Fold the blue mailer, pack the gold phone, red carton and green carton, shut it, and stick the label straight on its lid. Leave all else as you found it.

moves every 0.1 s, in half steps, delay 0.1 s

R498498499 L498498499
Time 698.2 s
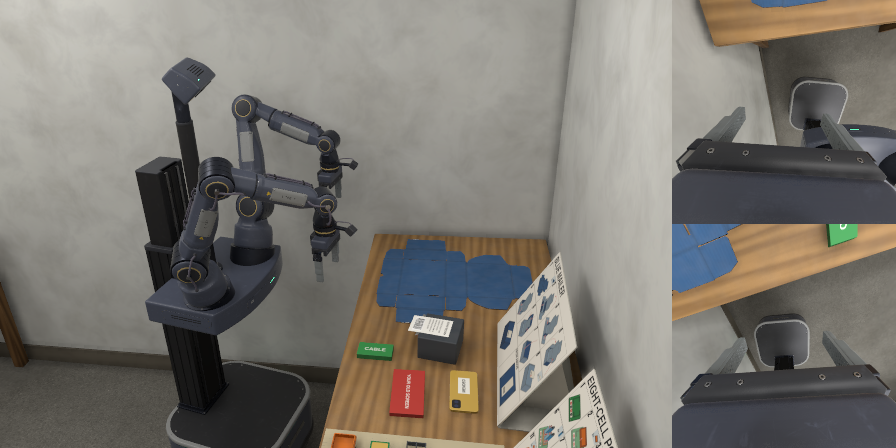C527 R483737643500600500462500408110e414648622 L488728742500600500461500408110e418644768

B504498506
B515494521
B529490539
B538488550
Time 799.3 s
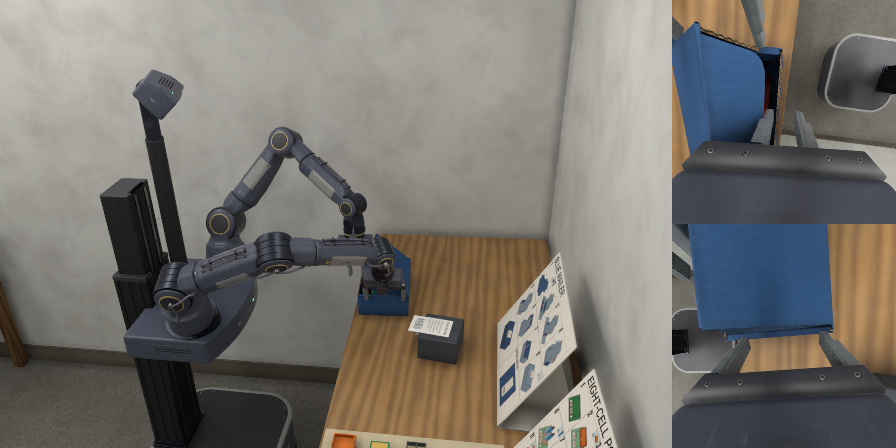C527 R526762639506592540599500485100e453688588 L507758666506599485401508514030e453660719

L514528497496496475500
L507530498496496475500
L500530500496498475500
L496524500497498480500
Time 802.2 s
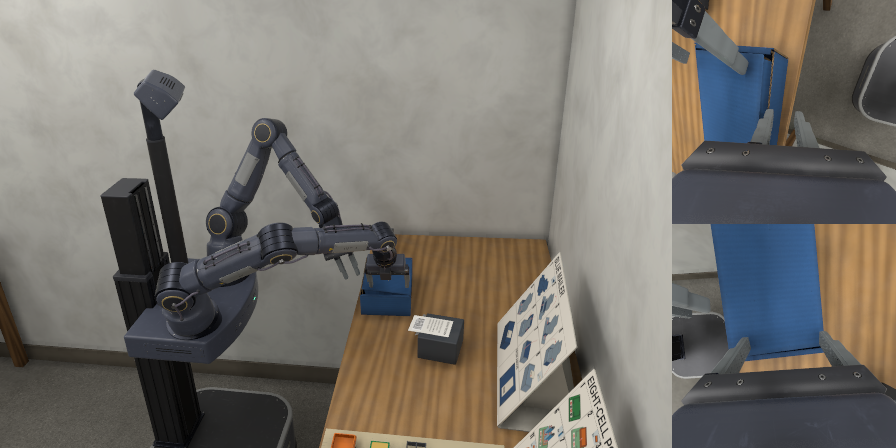C527 R530758648510593536598496483100e454686596 L499756667532593481407534510030e438649719

R499528497 L473482505
R498520499
R498516499
hold
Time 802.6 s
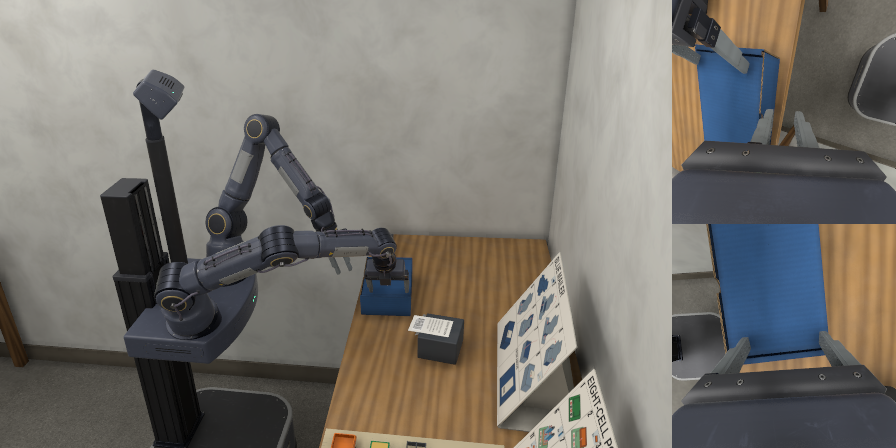C527 R530761648510592537598496483100e454687596 L496754668532593482407534510030e435648720

hold
hold
R499470485493500489460 L529492496499472508505
R501432468489502477460 L562484495496442516500
R503434439482504457460 L571480492496430518500
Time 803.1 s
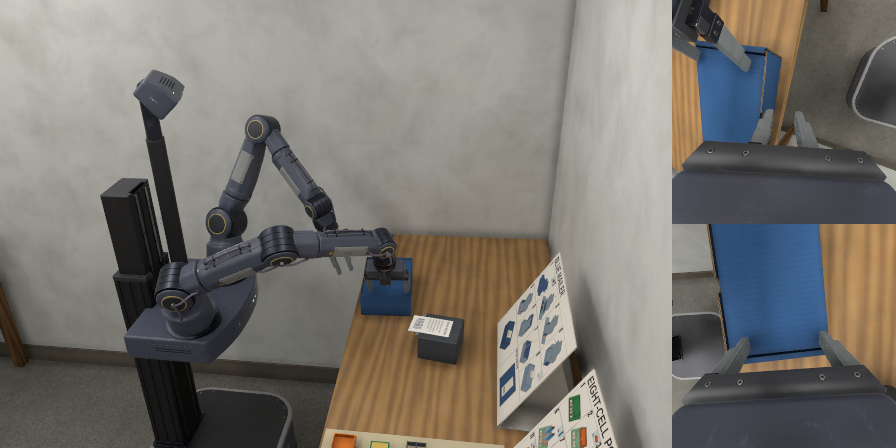C527 R530757645514593534598491482100e450681594 L501753668530594485405530495030e439649716

R501472413475504441500 L567482493496432518500
R499490401473504436460 L567482491496432518500
R498496409473504441460 L564484494496436516500
R497494433479504454500e460450534 L549486495498450512500
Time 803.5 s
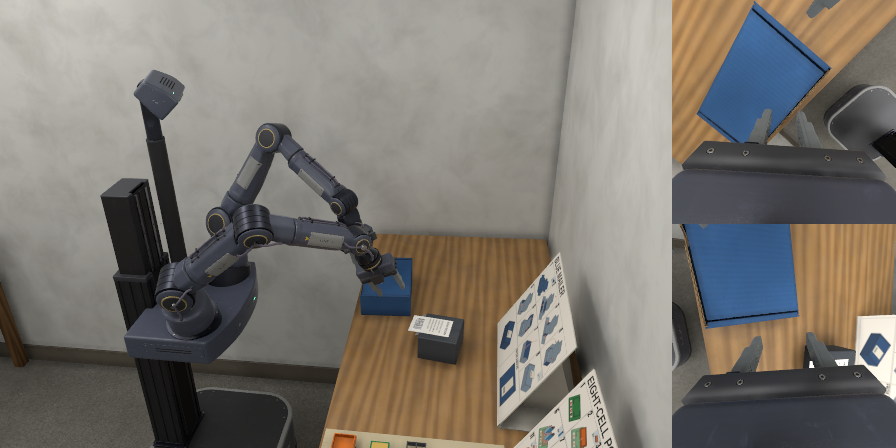C527 R531751627553583517585449485060e435663590 L516750666522597496417517447035e448654707

R497496456488502470500e479468545 L531490497497468507500
R499498470491500478500e489478569 L522494498498478506500
R498502471491500479500 L522494500498478506500
R496500471491502479500 L522494500498476506500
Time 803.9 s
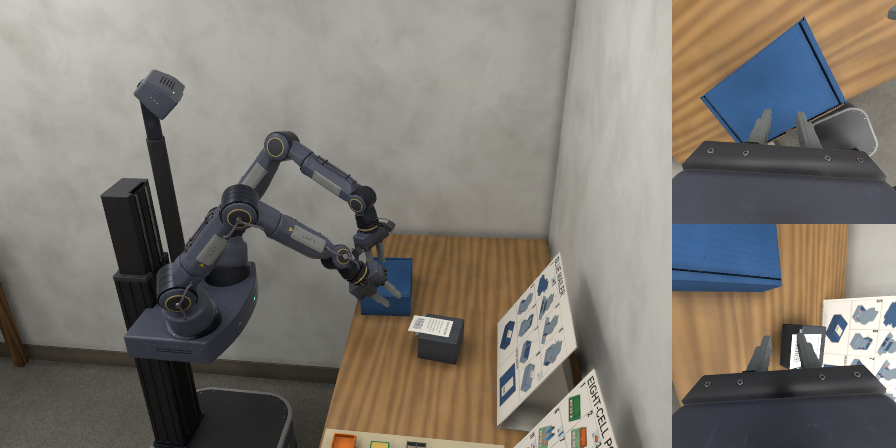C527 R531750617571570509570430490030e431657604 L524748665516599499432510428035e453658702

R497494467491504478500 L524492498498476506500
R499492451486504469500 L538490495499464508500
R500490432479504458500e528560626 L554486492497446514500
R498486442482504463500e525556586 L561484491496438516500
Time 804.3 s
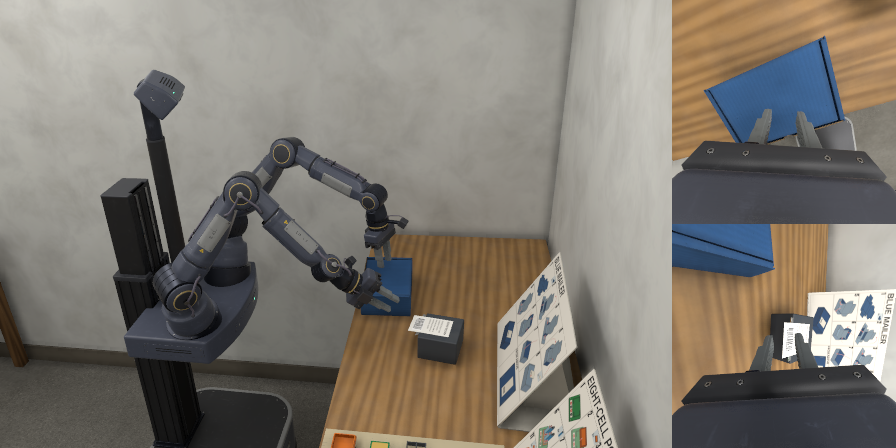C527 R530750608584555503555416495030e433663632 L531746665510600501452506413035e460666696

R498490471492502482500 L557484491497442514500
L537488492496460509500
L514494497
hold
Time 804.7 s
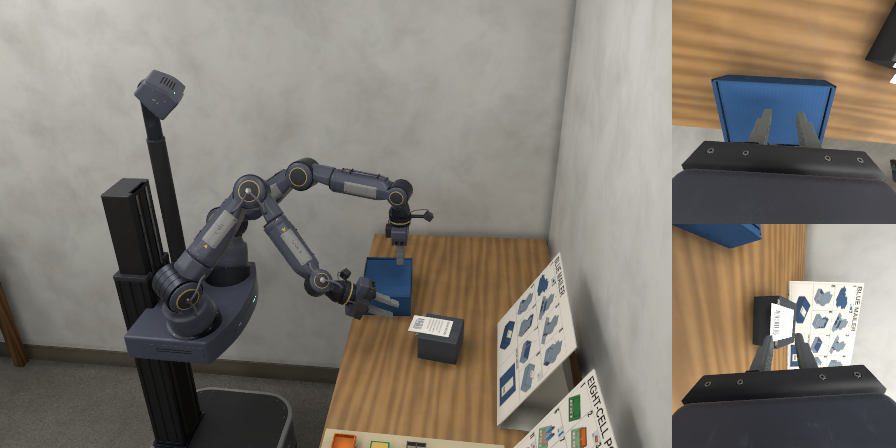C527 R531748603590544499544410499030e434666636 L542744663499600500485500401035e468678691

L498496499501500498500
hold
R500500500
R504514500500500489500
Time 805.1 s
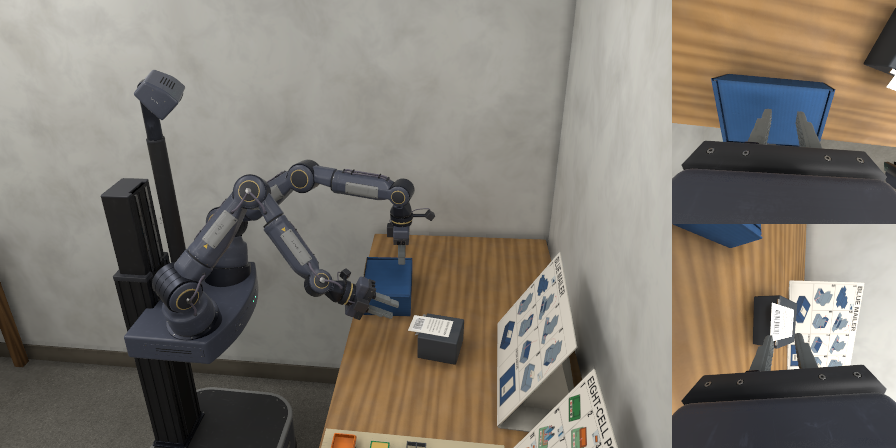C527 R531748603590544499544410499030e434666636 L542743663500600500485500401035e468678691

R512534502499500474500
R519544501499502468500
R522544500500502466500
R532538499500500472500
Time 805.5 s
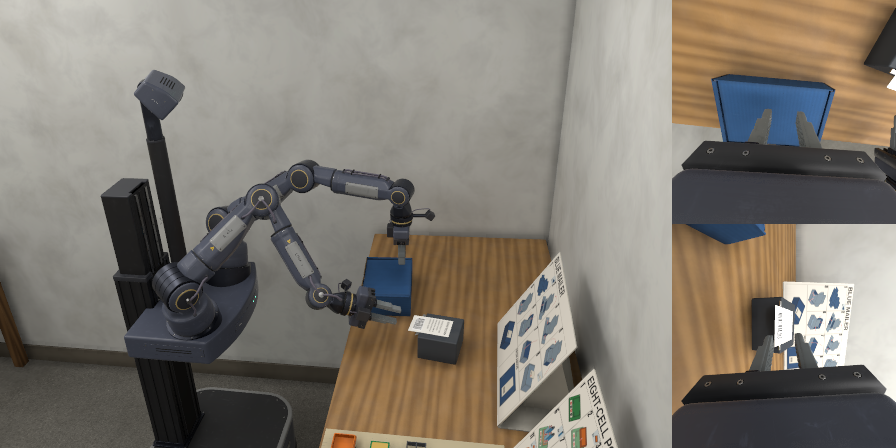C527 R534756603596527498527404499030e444684645 L542743663500600500485500401035e468678691

R552526498499500480500
R549514499500500487500
R532504499
R515498499
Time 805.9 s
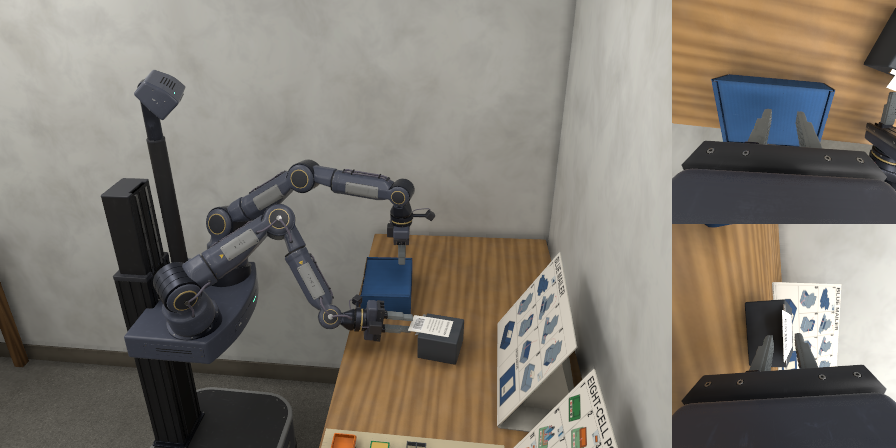C527 R544761603599514499514401499030e450695643 L542743663500600500485500401035e468678691

hold
hold
R498498499498500499470
hold
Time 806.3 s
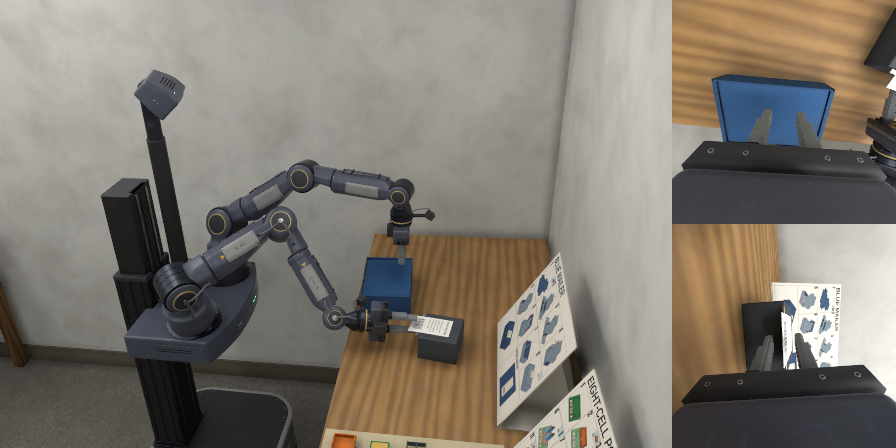C527 R545761603599514498514401500030e450696643 L542743663500600500485500401035e468678691

R497498501500500500500
hold
hold
hold
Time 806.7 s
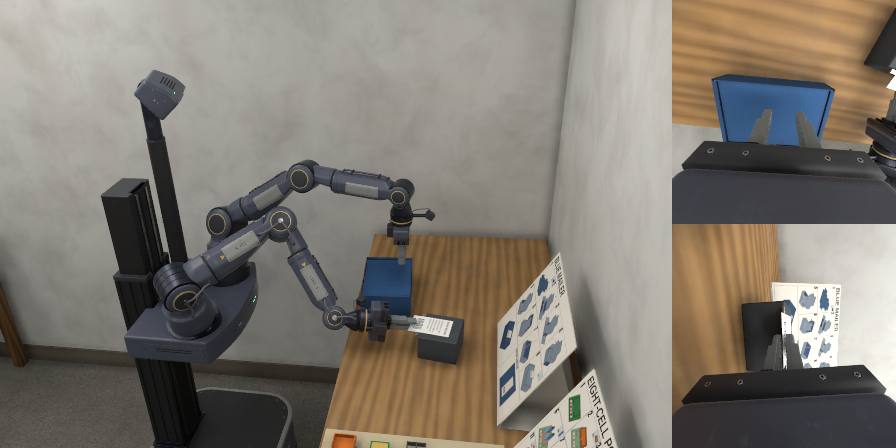C527 R545760603599513498513401500001e450695643 L542743663500600500485500401035e468678691

hold
R498500499
R496492499
R490478498
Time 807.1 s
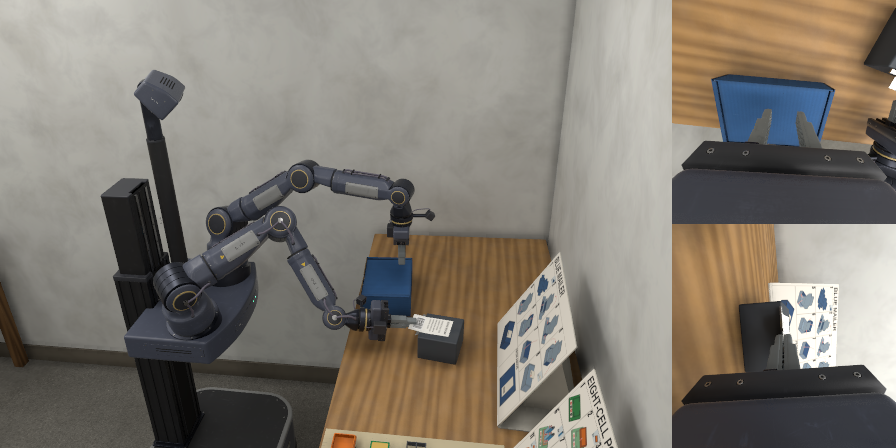C527 R545760603599513499513401499000e450695643 L542744663500600500485500401035e468678691

R481464499
R468454501 L496498500
R461454502
R470468501
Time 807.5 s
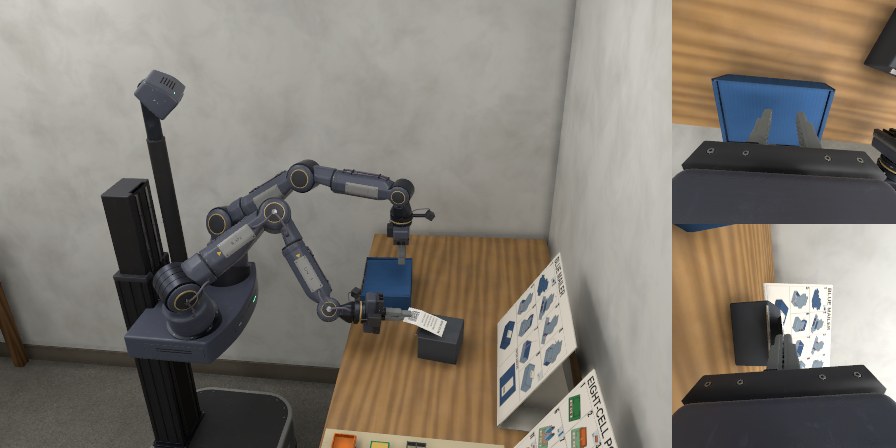C527 R539751603599514499514401500000e445686644 L542744663500600500485500401035e468678691

hold
R496498499
hold
R497498501
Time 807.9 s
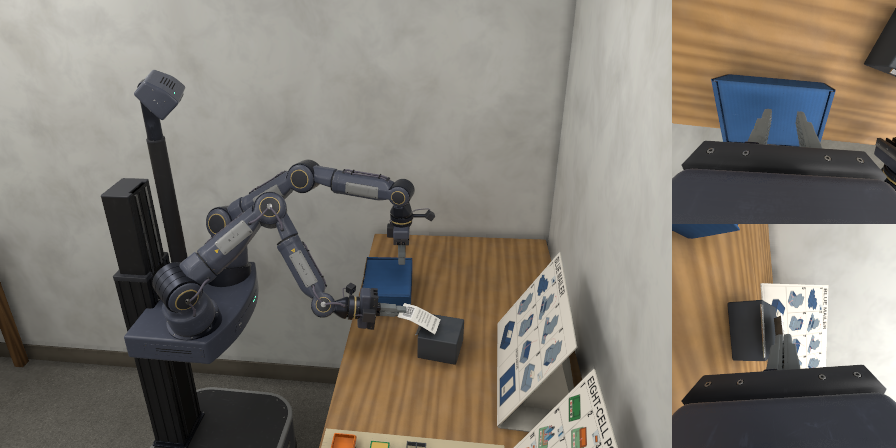C527 R538750603599514498514401500000e444684645 L542744663500600500485500401035e468678691

R477490532500496500500
R450478577500492500500e453476551
R433470605500490500500
R429468610501490498500
